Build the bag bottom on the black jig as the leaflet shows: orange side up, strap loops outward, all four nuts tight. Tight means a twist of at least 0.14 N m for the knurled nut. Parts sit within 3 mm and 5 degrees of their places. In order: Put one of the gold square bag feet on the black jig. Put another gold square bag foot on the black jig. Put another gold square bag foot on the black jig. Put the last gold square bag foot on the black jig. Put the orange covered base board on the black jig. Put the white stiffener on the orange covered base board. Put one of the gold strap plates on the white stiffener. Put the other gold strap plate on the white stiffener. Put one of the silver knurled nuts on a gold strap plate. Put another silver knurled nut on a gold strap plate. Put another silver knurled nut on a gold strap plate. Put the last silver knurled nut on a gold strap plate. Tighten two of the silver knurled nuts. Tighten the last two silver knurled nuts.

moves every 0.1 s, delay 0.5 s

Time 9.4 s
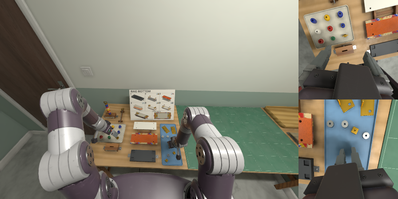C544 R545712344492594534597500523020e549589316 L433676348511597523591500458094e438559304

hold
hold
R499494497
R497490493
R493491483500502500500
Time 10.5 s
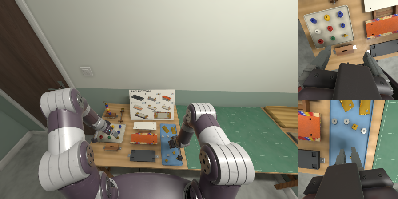C544 R543704338493594533598500521020e547580311 L433676348511597523591500458094e438559305

R495508486
R498506494499501501500
R500502497
hold
hold
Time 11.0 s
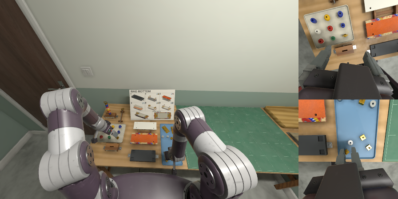C544 R535705319497595532599499511020e534581306 L433676348511597523591500458094e438559305

R499505501
R499511504
R499517505
R499518505
R499515504
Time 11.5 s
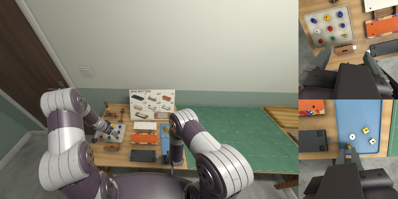C544 R534707316497595531600500509020e533583306 L433676348511597523591500458094e438559305

R500510503
R500505501
hold
hold
R501499499
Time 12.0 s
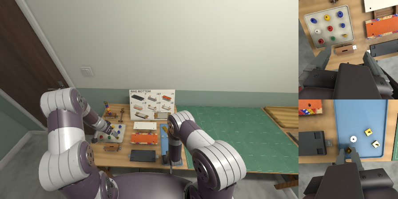C544 R533714319497595531600500509020e532591309 L433676348511597523591500458094e438559305

R501499499500500500480
hold
hold
hold
hold
hold
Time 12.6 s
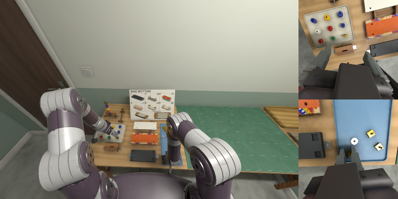C544 R533717319497595531600500509020e532593310 L433676348511597524591500458094e438559305

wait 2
R501498499
R501491499
R499483500500499500500
R492475502500497500500
R483473504500494500500
R470481507500489500500
